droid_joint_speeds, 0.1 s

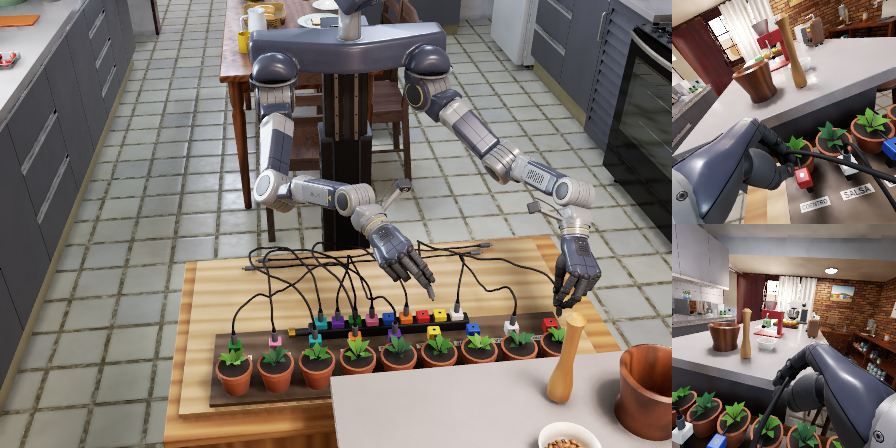R joints -1 67 -42 52 26 -35 48, 762 76 251, 41 58 -71, 89 -6 46, 0, tips 15 39 124, 23 49 125, 7 56 126, -10 42 58, -22 41 52. L joints 33 71 -34 36 57 -56 -9, 751 374 157, 21 -28 -94, -98 -10 -19, 0, tips 15 -37 124, 23 -49 125, 7 -54 126, -10 -42 58, -22 -41 53. Torso joints 625. Base. Camera 1816 -194 1125, -82 7 -56, 9 100 -2

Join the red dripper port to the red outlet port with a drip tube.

[0.00, 0.00, 0.00, 0.00, 0.00, 0.00, 0.00, 1.00, 0.000, 0.000, 0.000, 0.000, 0.000, 0.000, 0.000, 0.000, 0.000, 0.000, 0.000, 0.000, 0.000, 0.000, 0.000, 0.02, -0.02, 0.00, 0.05, -0.01, -0.02, 0.03, 1.00, 0.000, 0.000, 0.000, 0.000, 0.000, 0.000, 0.000, 0.000, 0.000, 0.000, 0.000, 0.000, 0.000, 0.000, 0.000, 0.000, 0.000, 0.000, 0.00]
